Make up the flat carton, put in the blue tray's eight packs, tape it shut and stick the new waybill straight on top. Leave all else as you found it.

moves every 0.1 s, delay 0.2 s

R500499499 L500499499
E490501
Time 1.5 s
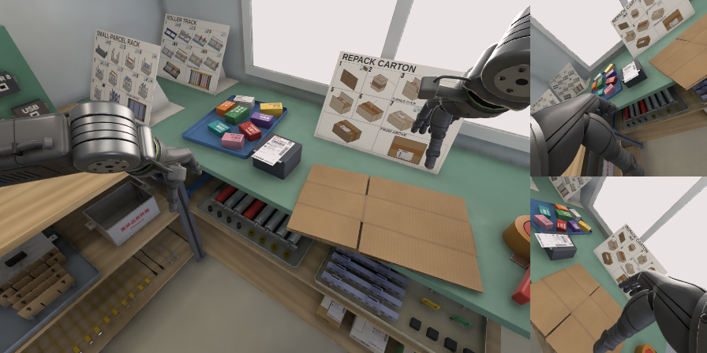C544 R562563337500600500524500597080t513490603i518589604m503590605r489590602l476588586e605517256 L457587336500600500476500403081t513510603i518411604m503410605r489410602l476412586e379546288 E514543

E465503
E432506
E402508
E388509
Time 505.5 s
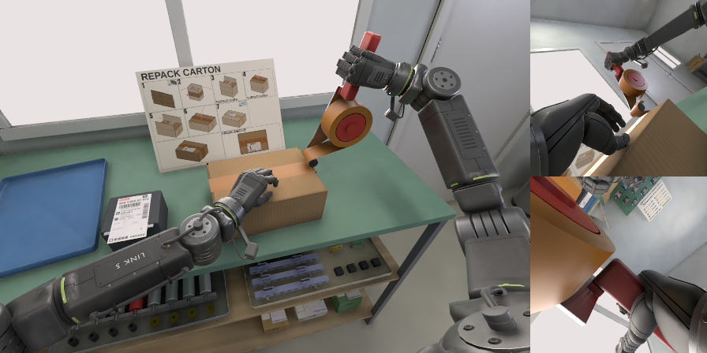C541 R535545397446491584419479446013t486499599i518525567m505525566r494523565l484526566e586585309 L499600355545561565465579450011t513471603i518448605m503447605r489447602l477445592e409587272 E474541

hold
hold
R492500498501498496500
R486501496501497493500
R483504495502497491500
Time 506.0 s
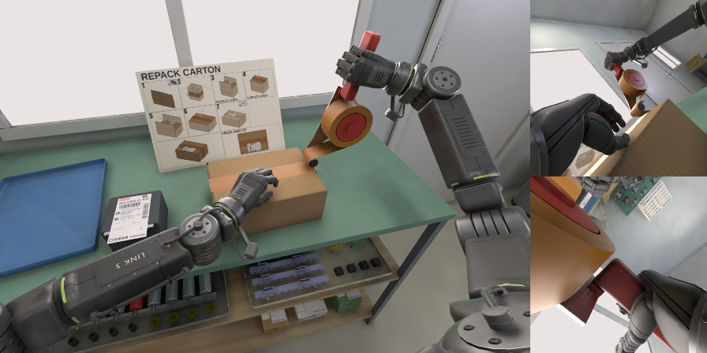C541 R535545397446491584419479446013t486499599i518525567m505525566r494523565l484526566e586585309 L499600355545561565465579450011t513471603i518448605m503447605r489447602l477445592e409587272 E474541

R485507495501497491500
R489508496501498493500
R492507498
R490505498500500496500
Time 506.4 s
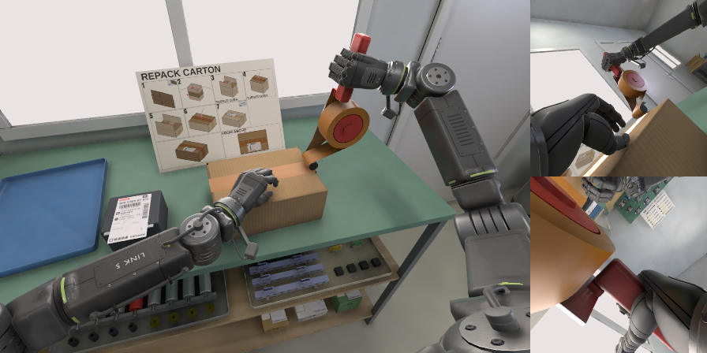C541 R531546395443494582419487443013t486499599i518525567m505525566r494523565l484526566e586584310 L499600355545561565465579450011t513471603i518448605m503447605r489447602l477445592e409587272 E474541

R485504497500500497500
R479503495501500496500
R474503494501500495500
R471503493502500495500e499499501
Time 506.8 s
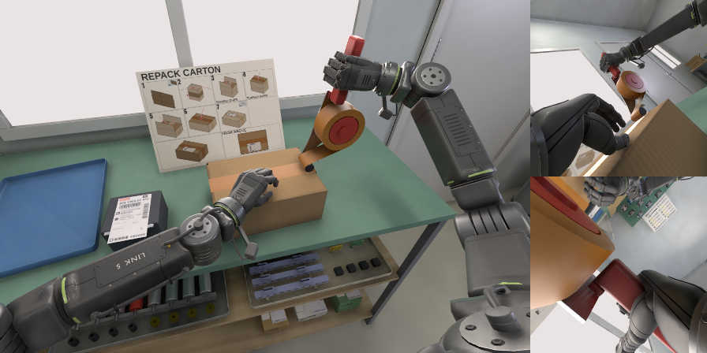C541 R527547394443495582419490442013t486499599i518525567m505525566r493522565l484526566e586583310 L499600355545561565465579450011t513471603i518448605m503447605r489447602l477445592e409587272 E474541

R469503493502500495500e499498502
R468502492502500495500e498498503
R468503492502499494500e497497504
R468503492502499494500e496498504
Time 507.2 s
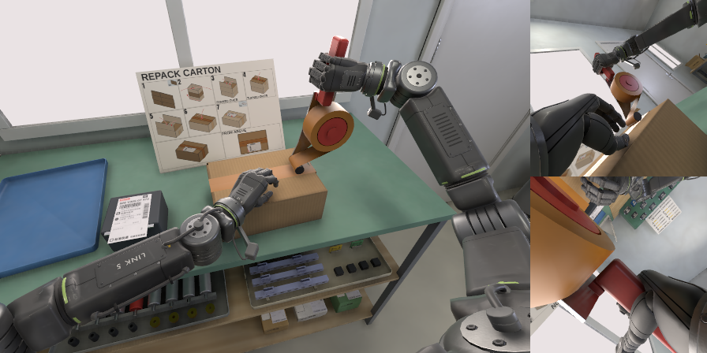C541 R519547392443497582418494442013t486499599i518525567m505525566r493522565l484526566e586583311 L499600355545561565465579450011t513471603i518448605m503447605r489447602l477445592e409588272 E474541

R468503492502500495500e496497505 Lt493535500
R468503492502500495500e495497505
R468504493502500495500e494497506
R469504493502500495500e493498506
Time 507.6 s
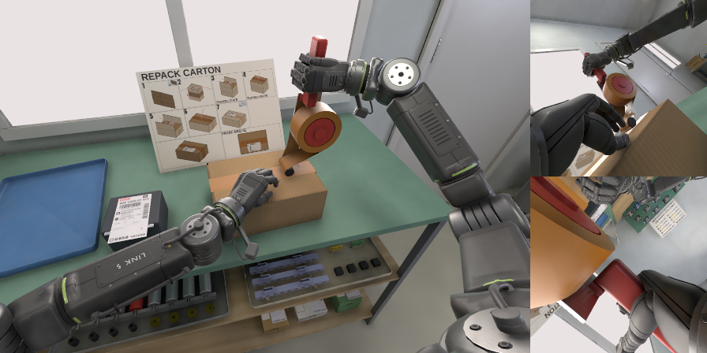C541 R510547389442499582418499442013t486499599i518525567m504525566r493522565l484525566e585582312 L499600355545561565465579450011t513471603i518448605m503447605r489447602l477445592e409588272 E474541

R469504492502499495500e492498507
R470505493502500495500e492498507
R471506493502499495500e492497507
R472507494502500495500 Lt494535500
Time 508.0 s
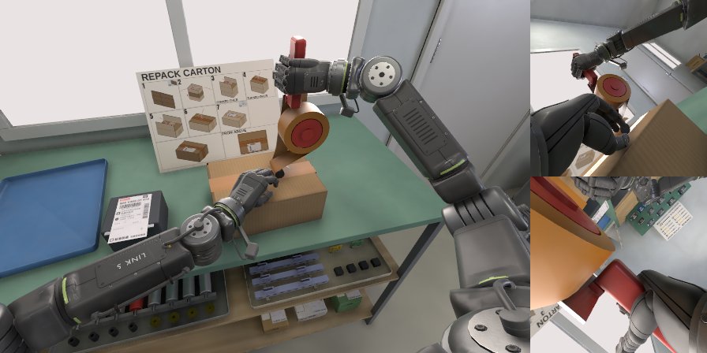C541 R500547387442501582418504442013t486499599i518525567m504525566r493522565l484525566e583580315 L499600355545561565465579450011t513471603i518448605m503447605r489447602l477445592e409588272 E474541

R472507494502500495500
R472508494502500495500
R472508494502500496500
R472509494502500496500
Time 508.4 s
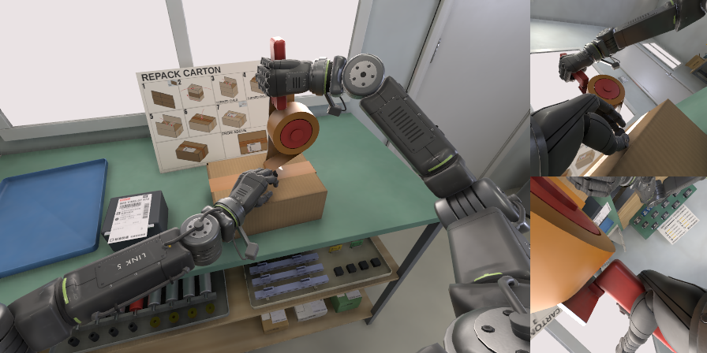C541 R492547385442503582419509442013t486499599i518525567m504525566r493522565l484526566e580578317 L499600355545561565465579450011t513471603i518448605m503447605r489447602l477445592e409588273 E474541

R471509494502499497500
R471510494502499498500
R471510495502500498500 Lt495534500
R472510495501500499500
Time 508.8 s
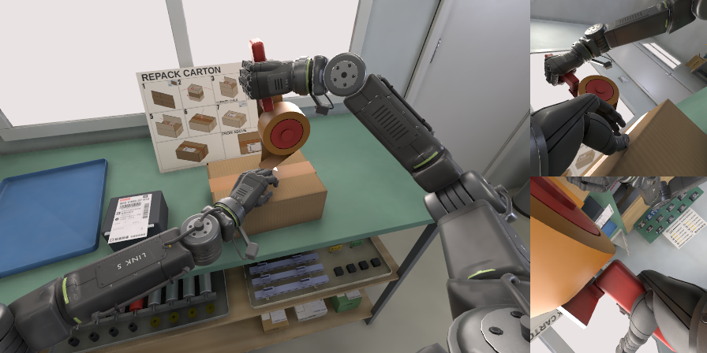C541 R484547382442506582420516442014t486498599i518525567m504525566r493522565l483526566e577577320 L499600355545561565465579450011t513471603i518448605m503447605r489447602l477445592e409588273 E474541

R472510495501500499500
R471510494501500500500 Lt496532500
R471510494502500500500 Lt496531501
R471510494501500500500 Lt496530501
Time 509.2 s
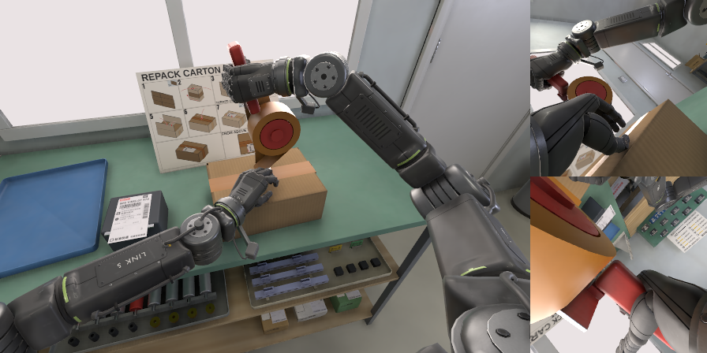C541 R476548380443508582421521443015t486497598i518525566m504525566r493522565l483526566e572576323 L499600355545561565465579450012t512472603i518448605m503447605r489447602l477445592e409587273 E474541

R471510494501500500500
R471510494501500501500
R472510494501500501500
R472510494501500501500
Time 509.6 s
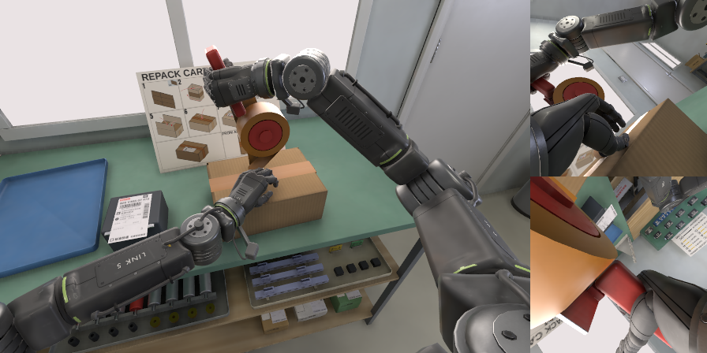C541 R468549378443510582422526443016t485496598i518524566m504525566r493522565l484526566e566575326 L499600355545561565465579450011t513471603i518448605m503447605r489447602l477445592e409587273 E474541

R472510494501500501500
R472509494501500501500 Lt495532501
R472509494501500502500
R472509494501500502500 Lt495533501
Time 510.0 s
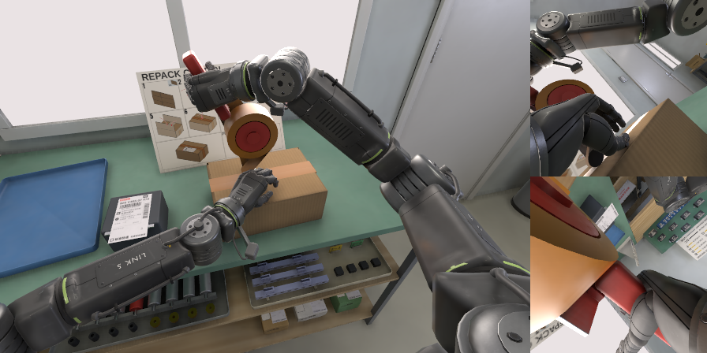C541 R460550375444511582423530443016t485495598i518524566m504525566r493523565l484527567e560575328 L499600355545561565465579450011t514471602i518448605m503447605r489447602l477445592e409588272 E474541

R473510494500500502500
R472509494500500502500 Lt495532501
R472510494500500502500
R472509494501500502500
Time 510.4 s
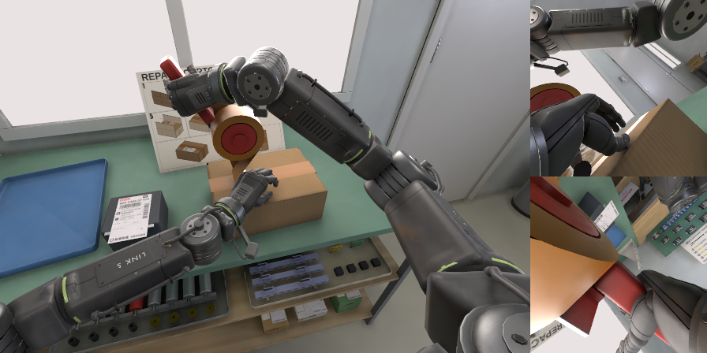C541 R452551373444512582425534444017t485495598i518524566m504525566r493523565l484527567e553574330 L499600355545561565465579450012t513471603i518448605m503447605r489447602l477445592e409587273 E474541

R472509494501500502500 Lt495531501
R473509494501500502500
R473509495500500502500 Lt496531501
R473509495500500501500
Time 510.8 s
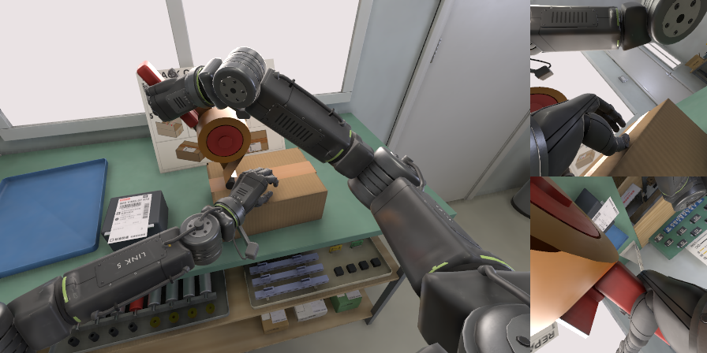C541 R444553371445514582426538444017t485495598i518524566m504525566r493523566l484527567e546573331 L499600355545561565465579450011t513471603i518448605m503447605r489447602l477445592e409587273 E474541

R474509496500500501500
R480508497
hold
hold
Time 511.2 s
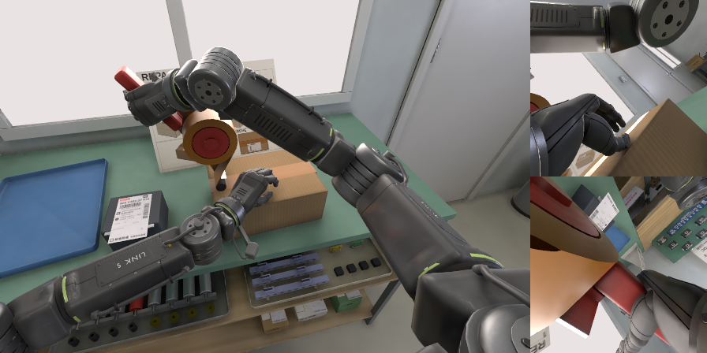C541 R437554369445516582429542444017t485495598i518524566m504525566r493523566l484527567e539571332 L499600355545561565465579450011t514471603i518448605m503447605r489447602l477445592e409587273 E474541

hold
Lt496530501
Lt496530502
hold
Lt497530502
hold
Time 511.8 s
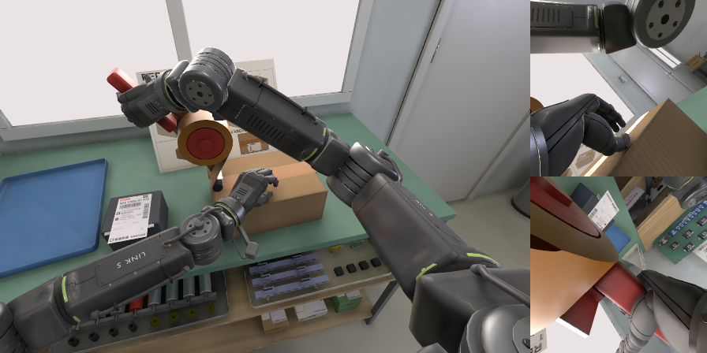C541 R435554368445516582429543444017t485495598i518524566m504525566r493523566l484527567e536571332 L499600355545561565465579450011t514471603i518448605m503447605r489447602l477445592e409587273 E474541

R498505501
R494505500500500505500 Lt496531501
R491505499500500503500 Lt495532501
R492504499501500497500
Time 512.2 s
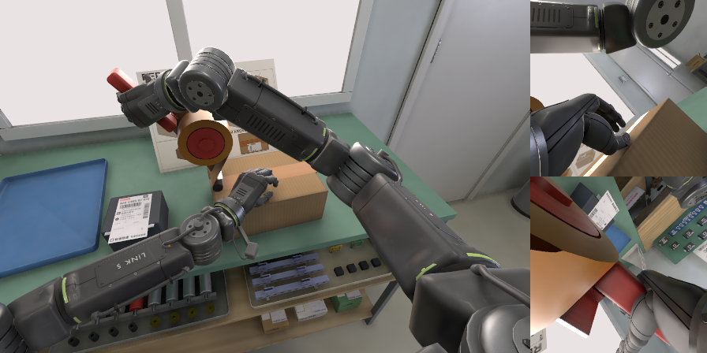C541 R435554368445516582429543444017t485495598i518524566m504525566r493523566l484527567e536571332 L499600355545561565465579450011t515471603i518448605m503447605r489447602l477445592e410588272 E474541

R495504499502500491500
R499503500503500486500
R502502500503500482500 Lt495532502
R504500500503500479500t501502501
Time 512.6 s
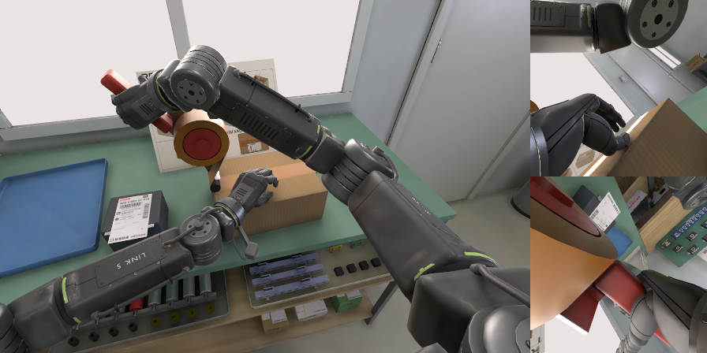C541 R433555368446518582432548445016t485496598i518524566m504525566r493523565l484527567e534569332 L499600355545561565465579450011t515471602i518448605m503447605r489447602l477445592e410587272 E474541

R504499499503500477500t499500500e488466502
R504499498503501475500e488461501
R504499499503501475500e488457499 Lt494531501
R501500498503501477500t500502500l503499494e487459497
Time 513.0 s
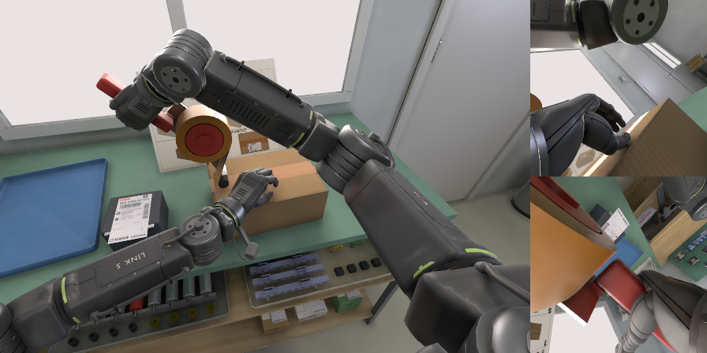C541 R434556367450525583443563447014t486498599i518525567m504525566r493522565l484526566e531562332 L499600355545561565465579450011t515471603i518448605m503447605r489447602l477445592e410587272 E474541

R497501498503500480500e485463495 Lt493531501
R491504496502500484500e480469494
R486506496502500488500e479473493
R481508494501500491500t500503501e477477492 Lt493531502
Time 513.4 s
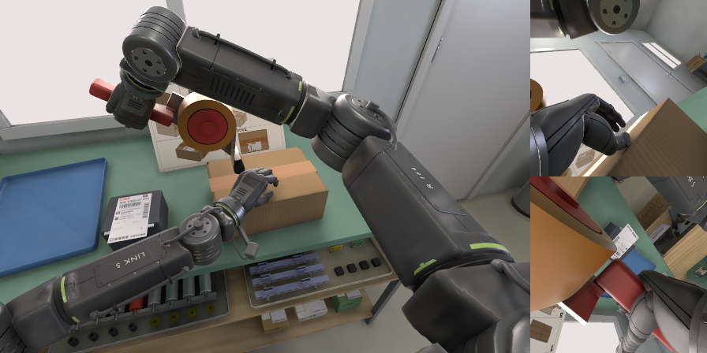C541 R434556367458533584460576450014t486498599i518525567m504525566r493522565l484526566e527549332 L499599355545561565465579450010t515470602i518448605m503447605r489447602l477445592e410587272 E474541

R480509494501500492500t501506501e477480491
R482511494501500492500t501507501e478480490
R484514495502500492500e480483490
R487516496502500492500t500504501e480487491
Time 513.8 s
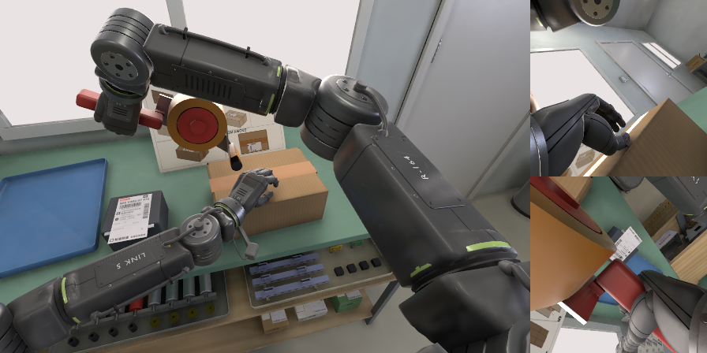C541 R428560365462536585468582451011t486501599i518525567m504525566r493522565l484526566e519541329 L499600355545561565465579450011t514471603i518448605m503447605r489447602l477445592e410587272 E474541

R488518496501500492500e481492491
R488519496501500492500
R488519496501500492500 Lt493531501
R488519496502500492500
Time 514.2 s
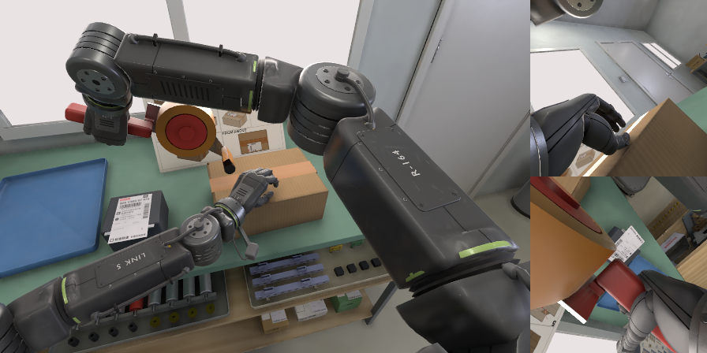C541 R424564364464537586474584453010t486503600i518525567m505525566r493522565l484526566e515538327 L499600355545561565465579450010t514470603i518448605m503447605r489447602l477445592e410588272 E474541

R489518496502500493500 Lt492531501
R493514497
hold
hold
